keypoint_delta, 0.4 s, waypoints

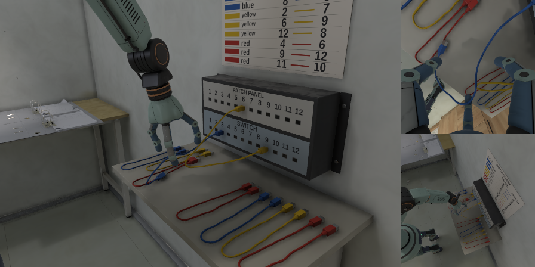R -73 300 724, 20 98 8, 84 -13 -53, 109, tips 0 -63 147, 54 31 147, -54 31 147. Base. Camera 414, -1 34 94, 100 3 0

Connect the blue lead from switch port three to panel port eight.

R494490503533501481493494507t500515500i490495500m510494500 B500500500
